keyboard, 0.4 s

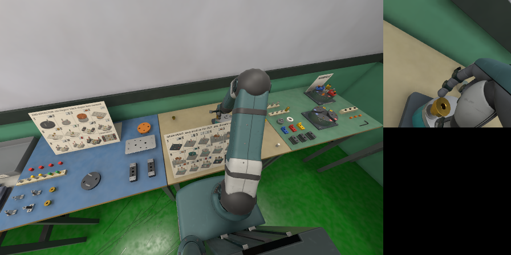R 202 719 654, 0 100 0, 13 0 99, 17, tips 6 25 124, 25 68 125, 7 45 66. Base. Camera 818, 0 80 60, 100 0 0

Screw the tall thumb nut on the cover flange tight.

> x17 thumb 7 13 -1 index -5 -14 -3 middle 0 1 1
